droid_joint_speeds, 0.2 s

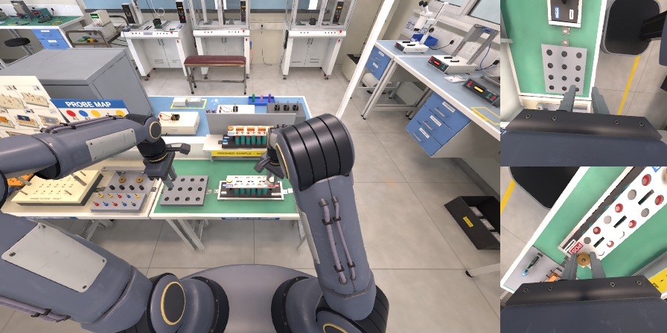R joints -48 51 -47 93 19 53 42, 486 -90 93, -1 0 -100, 67 74 0, 23. L joints 12 14 13 104 -25 65 102, 418 273 186, 0 0 -100, -100 0 0, 30. Torso joints 538. Base. Head 0 50. Camera 50 1 698, 64 0 -77, 0 -100 0

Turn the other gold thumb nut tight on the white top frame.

[0.00, 0.00, -0.01, 0.00, 0.01, 0.00, 0.04, 1.00, 0.00, 0.00, 0.00, 0.00, 0.00, 0.00, 0.00, 0.73, 0.000, 0.000, 0.000, 0.00, 0.00, 0.00]
